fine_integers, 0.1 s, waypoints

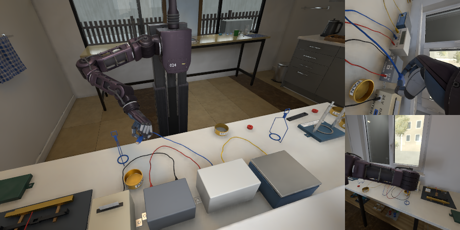R 513 -267 189, 53 -30 -79, 50 87 0, 7, tips 14 24 91, 15 49 92, 5 38 53, -8 36 47, -18 35 43. Base. Camera 973 -239 616, -79 18 -58, 25 97 -4
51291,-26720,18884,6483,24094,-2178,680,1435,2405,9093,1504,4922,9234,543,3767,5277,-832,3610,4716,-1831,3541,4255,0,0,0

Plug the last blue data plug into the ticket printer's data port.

51287,-26659,18809,6488,24096,-2180,0,1375,2647,8868,1608,4197,8829,540,3769,5268,-846,3541,4702,-1804,3542,4245,13,-52,4
